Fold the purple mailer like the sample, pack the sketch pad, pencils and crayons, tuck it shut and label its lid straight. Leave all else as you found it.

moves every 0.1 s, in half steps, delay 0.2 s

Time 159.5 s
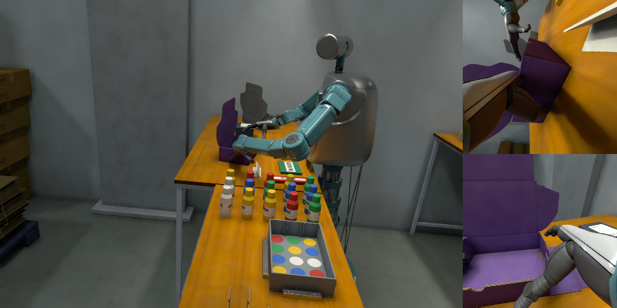C520 R541642717448573455428491569096t516468610i523624612m504640607e620618784 L510659667453581536472525407006t515463623i520443624m504440625e573609580

Rm500499502
Rm500499502
R499502499m500499502
Rm500499502
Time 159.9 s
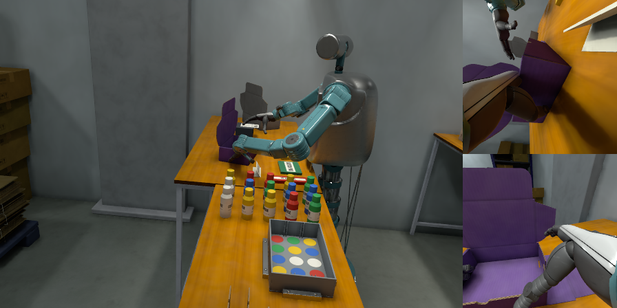C520 R541633718448573455428491569096t516468610i523624612m504639609e617614786 L510659667453581536472525407006t515463623i520443624m504440625e573609580

Rt500502502i499497503m500491506
Rt503507506i496492507m499456511
Rt498513510i494488509m500419491
Rt498516510i494487508m502423464
Rt499512507i496488506m503454455
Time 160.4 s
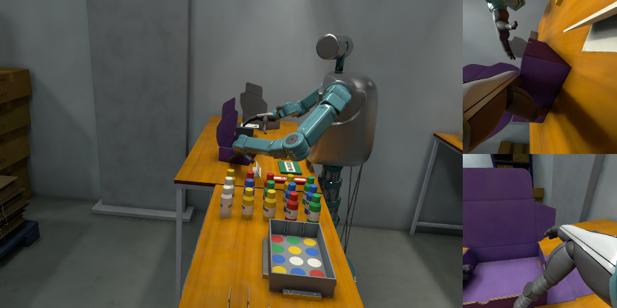C520 R541633718448573455428491569096t516471612i521622615m504623618e617614786 L510659667453581536472525407006t515463623i520443624m504440625e573609580

Rt503507503m502485475
Rt501503501m500497492
Rm500499495
R497500500501498499500t499508502i500497501
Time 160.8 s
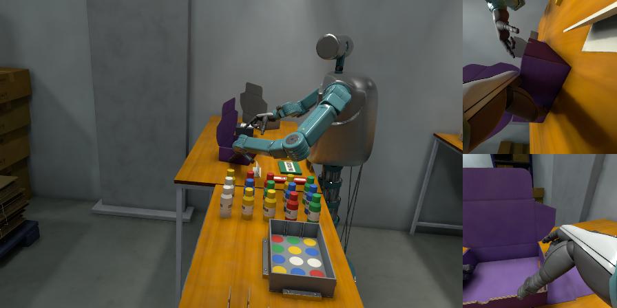C520 R541633718448573455428491569074t516487623i515607623m506545579e617614786 L510659667453581536472525407006t515463623i520443624m504440625e573609580

R497496506508488500500t499514502i500492502 L504522499
R497492511515476502500t500515500i500489502
R496490514518468502500t500512495i500487500 L504522502
R496488514518466502500t500510489i500489494
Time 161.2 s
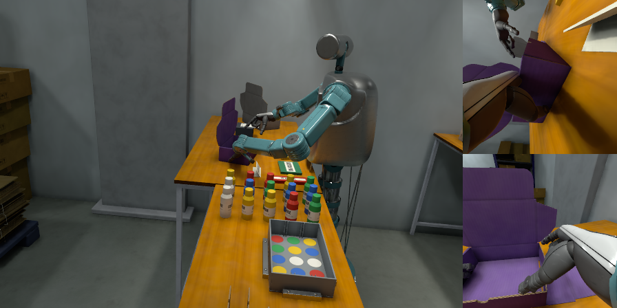C520 R541633718450574455426489566064t516494624i515602625m506544574e617613787 L510659667453581536472525407006t515463623i520443624m504440625e573609580

R498490513518468502500t500511484i500490489 L504522504
R498490513515468502500t500510487i500489483 L505522506
R496488514515468502500t501512492i501490488 L507522507
R496488514518468502500t501511497i501490493e506452530 L507522507
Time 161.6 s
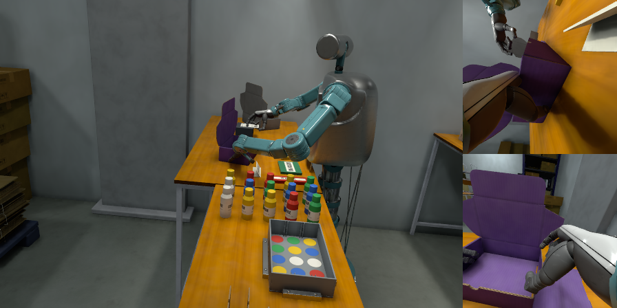C520 R541630721459579455413480545038t516511614i515585620m506544574e619605795 L510659667453581536472525407007t516464624i520443624m504441625e573609580

R496490514518468502500t500502499i500501500e503452524
R496490514518468502500t500502499i500500499m500500499e505456523 L507522507
R496490514518468502500t500497500i501497500m500499500e503458519 L505522506
R498492513518468502500t500501500i501494499m500500501e501458516
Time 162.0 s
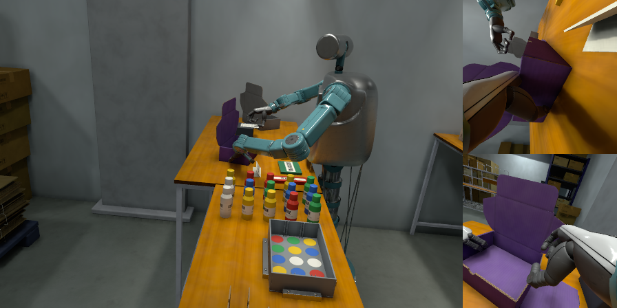C520 R541628724468584457406474520021t517523607i516574608m506544574e620595801 L511659668453581536472525407007t516464624i520443624m504441625e573610580

R494496514518468502500t500502500m500500501
R491502514517468501500t500501500i500499500
R489504515517468501500t500503499i500498499m500500498
R492506515518468502500t500502500i500498500m500500499
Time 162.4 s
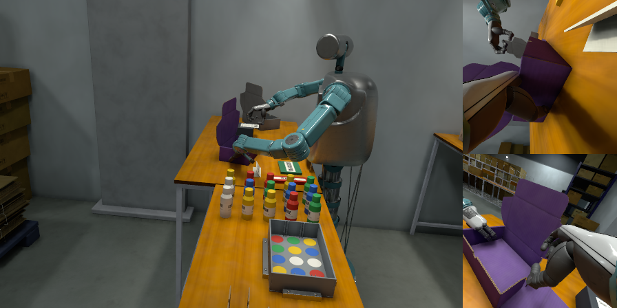C520 R541626727476589462405471493020t517523606i517570607m506544575e621587805 L511659668453581536471525408007t515464624i520443624m504441625e573610580

R492506515518468502500t500501500
R489506515518468502500m500500501
R488504514518468502500i500499500
R491504514518468502500i500500501
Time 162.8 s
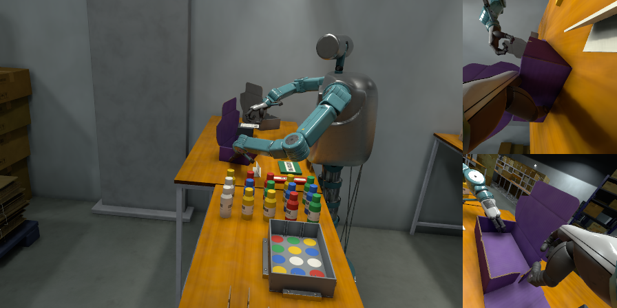C520 R540628730482594469410472467016t517525606i517569607m506544573e619579806 L511659668453581536471525408007t515464624i520443624m504441625e573610580

R491506514518468502500i500500501
R491506514518468502500i500501500
R491506514518468502500i500500499e482476492
R492506512518470502500e481482491
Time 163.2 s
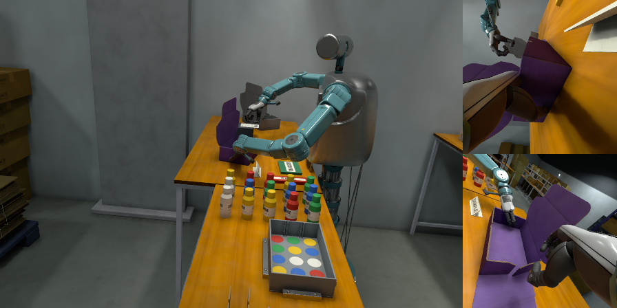C520 R538628733486597478421476444016t517525606i517568608m506544574e615571805 L511659668453581536471525408007t515464624i520443624m504441625e573610580

R497504508511480501500
R498502504
hold
hold
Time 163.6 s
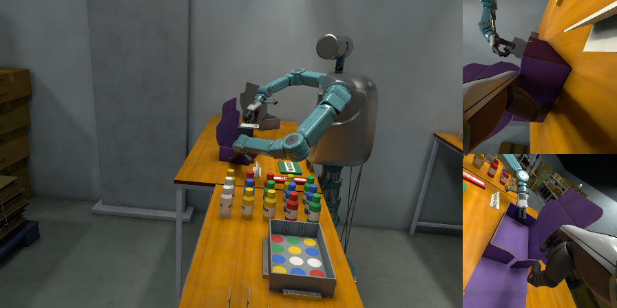C520 R537629736488598487434483427016t517525606i517568607m506544574e611567803 L511659668453581536471525408007t515464624i520443624m504441625e573610580

L504514502
L506506503
L504504504
hold
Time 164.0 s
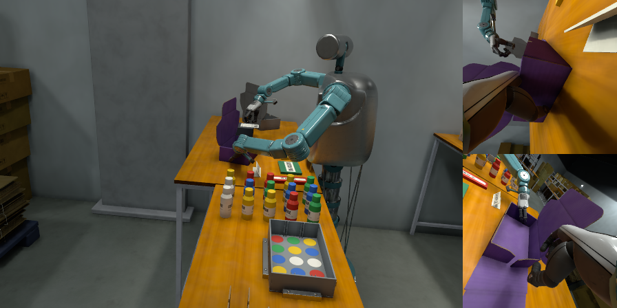C520 R537629736489599487434483427016t517525606i517568607m506544574e611567804 L511659668453581536471525407007t515464624i520443624m504440625e573610580

hold
hold
B499500500
B491498500
B476495500
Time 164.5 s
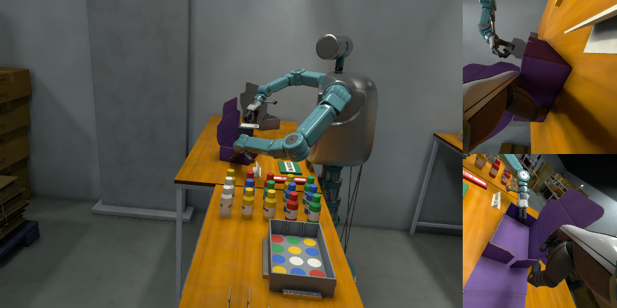C520 R537629736489599487434483427016t517525606i517568607m506544574e611567804 L511659668452580536471524408007t516463624i520443624m504440625e573610580

B463493500
B459493500
B465494500
B479497500
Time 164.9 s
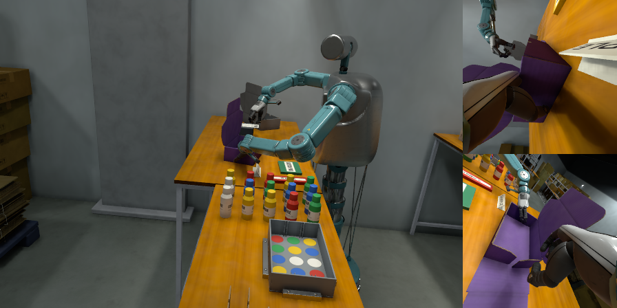C520 R546630736489599487434483427016t517525606i517568607m506544574e621567803 L520659668453580536471524407007t516463624i520443624m504440625e582609579

B492497498
B496492492
B494488488
L506506503 B494491491
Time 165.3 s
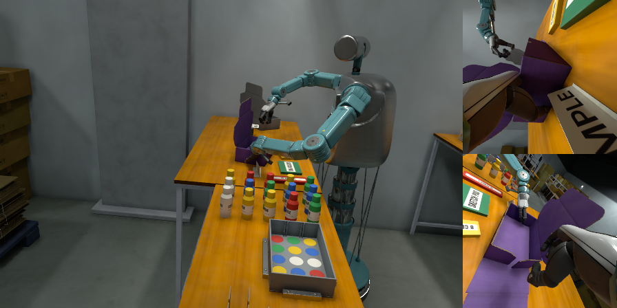C520 R557629735488599487434483427016t517525606i517568607m506544574e632567802 L531659667452580536471524408007t516463624i520443624m504440625e593610579

Lt499494498
hold
hold
hold
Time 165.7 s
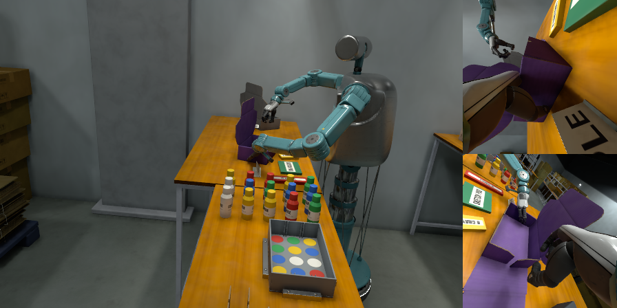C520 R562629741488598487432482429016t517525606i517568607m506544574e638567806 L535659674453580537468524408007t516463624i520443624m504440625e594610583

hold
R499500499
hold
hold
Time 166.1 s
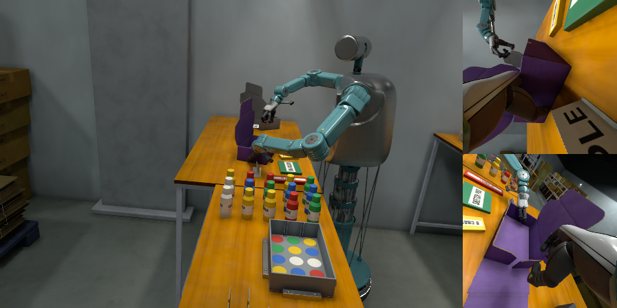C520 R561629741488599487432483428016t517525606i517568607m506544574e637567806 L534659674453580537469524408007t516464624i520443624m504441625e594609583

hold
L500500500500500500500
Re508526503
Re510544502 Lt499494498
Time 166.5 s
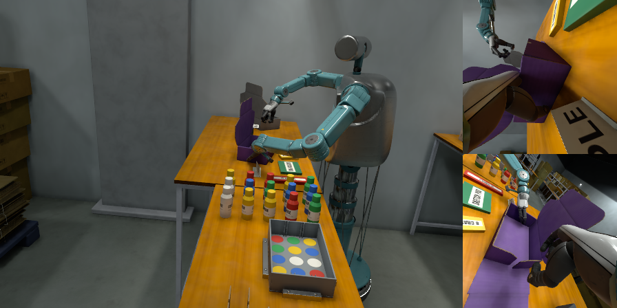C520 R561629740488599487432483428016t517525606i517568607m506544574e637567806 L534659673453580537469524408007t516464624i520443624m504441625e594609583

Re511550501 Lt499497499i500501500m500502499
R500500500e509548498 Lt499496499i500502500
Re510550496 Li500501500
Re510552493 Li500502500
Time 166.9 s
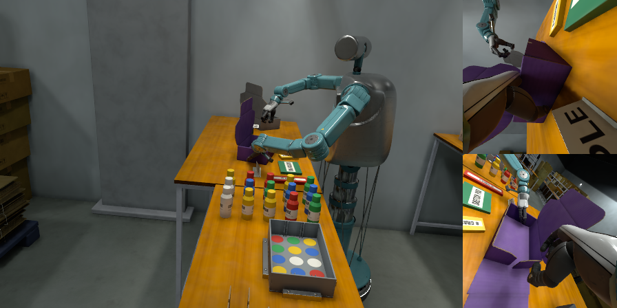C520 R561629740488599487432483428016t517525606i517568607m506544574e639575806 L534659673453580537469524408007t516464624i520443624m504440625e593609583

Re508552490 Lt499494498i500502499
Re508550488 Lt499495498
Re508552485
Re505552482 Lt499494498i500503499
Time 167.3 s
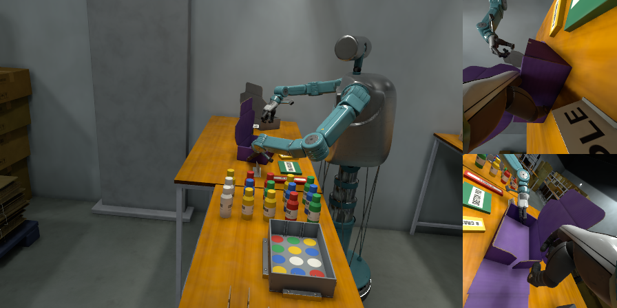C520 R561629740488599487432483428016t517525606i517568607m506544574e641585805 L534659673453580537469524408007t515464624i520443625m504440625e593609583

Re505554479 Lt499495499
Re504554475 Lt500494498
Re502540479 Lt500493498
hold
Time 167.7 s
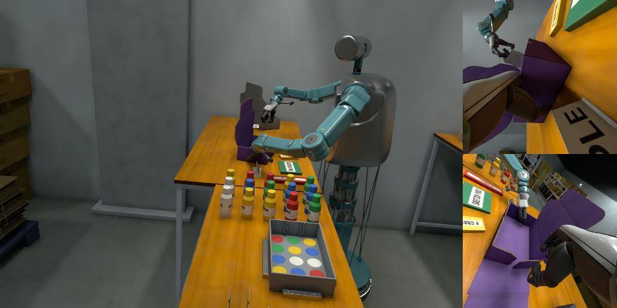C520 R561629740488599487432483428016t517525606i517568607m506544574e642597801 L534659673453581537469524408007t515464623i521443624m504440625e593609583

hold
Lm501503499
hold
R500502503 L500502500
R505522523501502499500 L500510500
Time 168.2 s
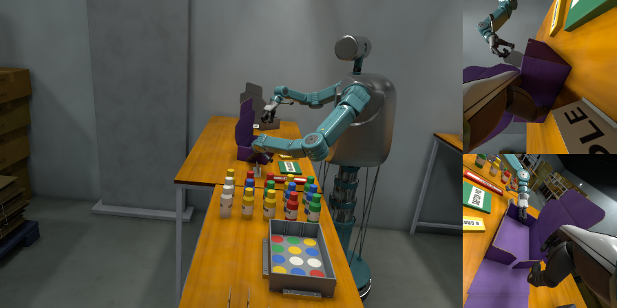C520 R561629740488599488432483428016t517525606i517568607m506544574e643602798 L534659673453581537469524408007t515464623i521443624m504440625e593609583

R512548549501506499500 L500518500
R514562563501506499500 L501520499
R512566567503506497500 L501520499
R512568564503506497500
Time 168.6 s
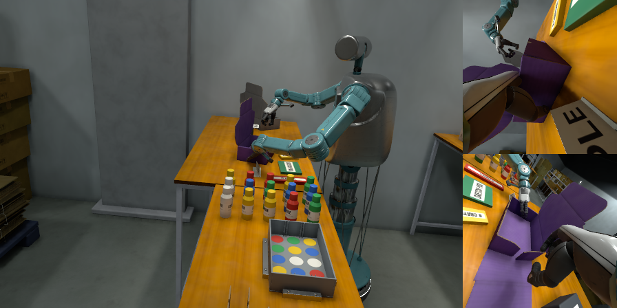C520 R563636747489599489430484430016t517525606i517568607m506544574e646602800 L534659673453580537469525408007t515463623i521443624m505441625e593610583

R514568566503508497500
R514566566503508497500 L500520500
R513564561503506497500
R507562540501504499500
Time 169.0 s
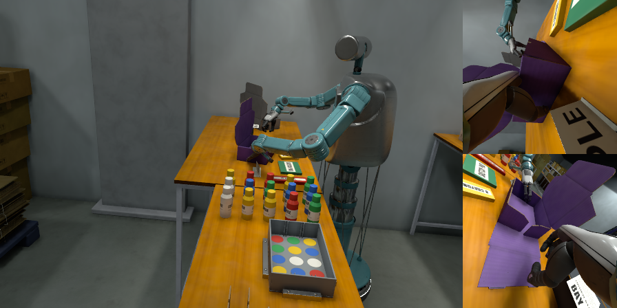C520 R566650761490599491427486433016t517525606i517568607m506544574e655604802 L534659673454581537470525408006t515463623i521443624m505441625e593610583

R501558516
R497546500
R497528497
R495514491
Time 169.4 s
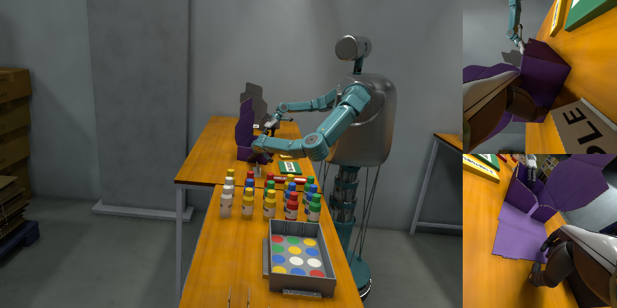C520 R568663768491599492425487435016t517525606i517568607m506544574e658607801 L534659673454581537470525408006t515463623i521443624m505441625e593610584

R492504488
R492502485
R494502484t501501501
R495494488
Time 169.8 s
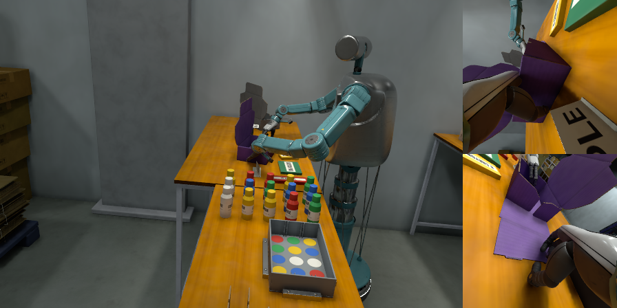C520 R567665767490599492425487435016t516525606i517568607m506544574e657608799 L534659673454581537470525408006t515463623i521443624m505441625e593610584

R496484493
R495474491
R494464487t502502499
R491460481
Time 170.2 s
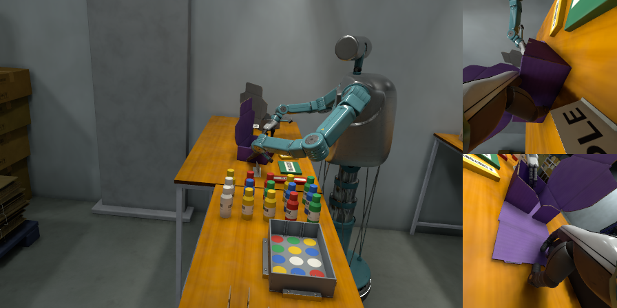C520 R567663765491599492425488435017t516524608i517568607m506544574e656608799 L534659673454581537470525408006t515463623i521443624m505441625e593610584

R490458474t503504498
R487460468
R486462464t504505498
R485468457t504505498
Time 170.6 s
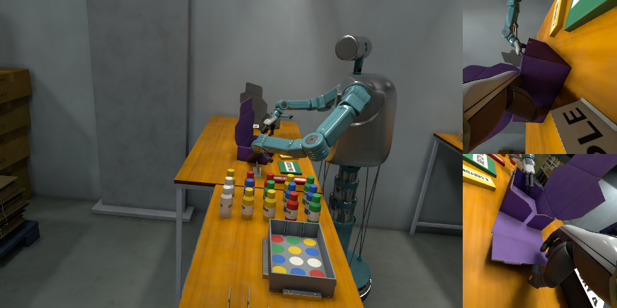C520 R566655763490599492425488435018t515523607i517568607m506544574e655606801 L534659673454581537470525408006t515463623i521443624m505441625e593610584

R482474454
R485484460t503504499
R490492471t502503500
R500500508497500503500t499499501
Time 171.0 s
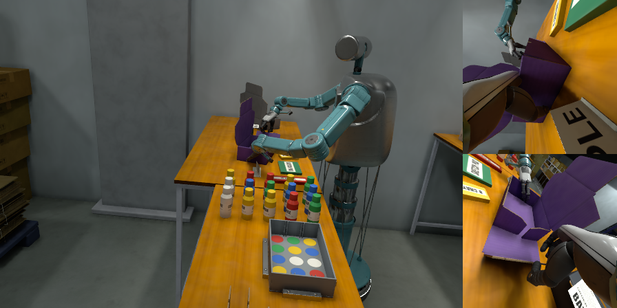C520 R563648754491599492425488435014t518527605i517568607m506544574e651605800 L534659673454581537470525408006t515463623i521443624m505441625e593610584

R513510545494500508500t498497501
R520526563489500512500t498497501
R520542563488500514500
R515552549488500514500
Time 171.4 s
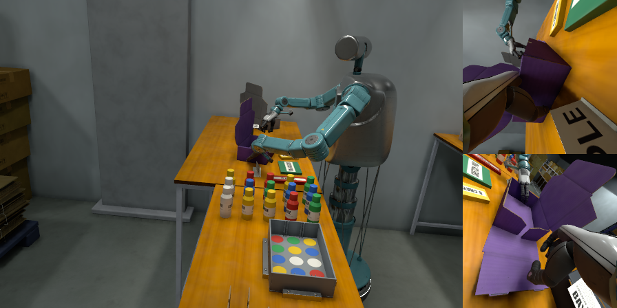C520 R564649758487599489426483435015t518526606i517568607m506544574e653605800 L534659673454581537470525408006t515463623i521443624m505441625e593610584

R511556533488500514500
R505550514489500512500
R499540499491500511500
R490522477494500508500
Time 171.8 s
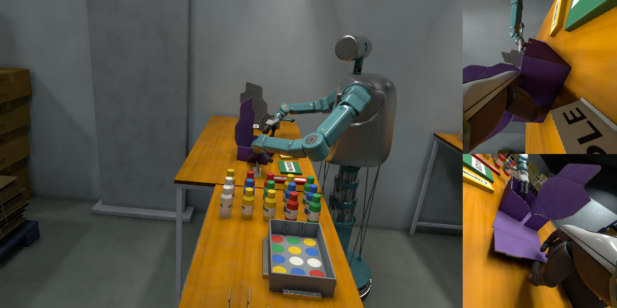C520 R567659767477595480428469437016t517525606i517568607m506544574e663608801 L534659673454581537470525408006t515463623i521443624m505441625e593610584

R483508461
R485490460501500499500
R489470470502500496500e487480512
R490450480503500494500
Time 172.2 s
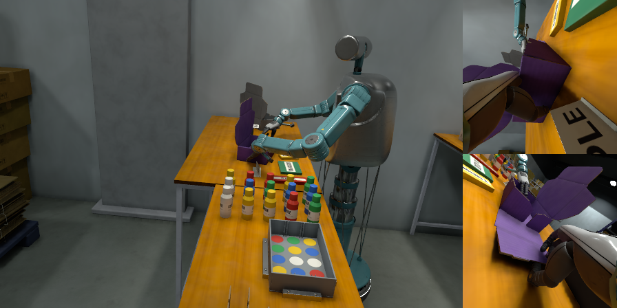C520 R565662762473593477430464439016t517525606i517568607m506544574e663613797 L534659673454581537470525408006t515463623i521443624m505441625e593610584

R488438478505500493500
R487436471507500493500
R485436462507500493500
R481436452506500492500
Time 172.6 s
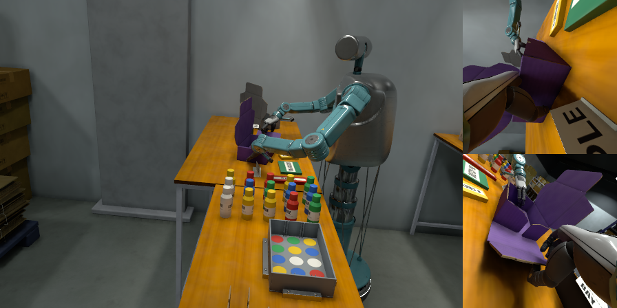C520 R564652757477595480428469438016t517525606i517568607m506544574e660608800 L534659673454581537470525408006t515463623i521443624m505441625e593610584

R476438441506500489500t500501500 L501520501
R471446426511500488500
R467456416512500486500
R466470412509500489500
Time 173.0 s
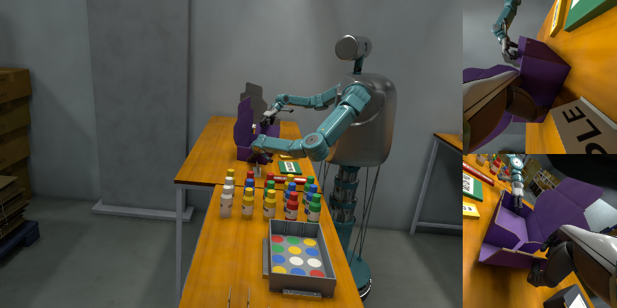C520 R560638746483597485426477436017t516524607i517568607m506544574e651605800 L534659673455581537469525408006t515463623i521443624m505441625e593610584

R467484416506500492500
R474496432503500494500t503503498
R480500451t503504497
R490480482499502499500t504505497m500498499
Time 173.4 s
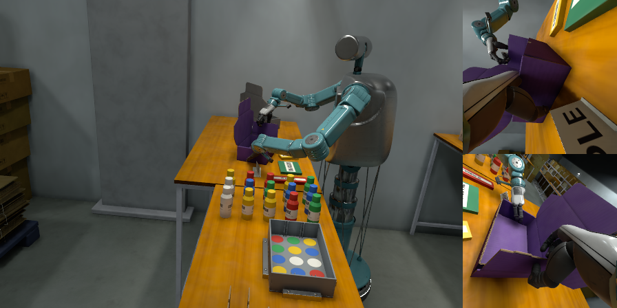C520 R554632729490599492426487434019t515523608i517569607m506544575e634604791 L534659673454581537470525408006t514463623i521443624m505441625e593610584

R501454510t506506496
R508444536
R514450552t503505497
R512472540t499500500
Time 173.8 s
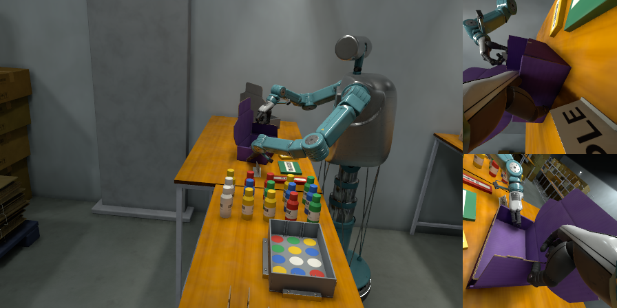C520 R553626727491599493425488435015t518526606i517569607m506543575e629602788 L534659673455581537470525408006t514463623i521443624m505441625e593610584

R505490517t498498501m500501500
Rt498497502
hold
hold
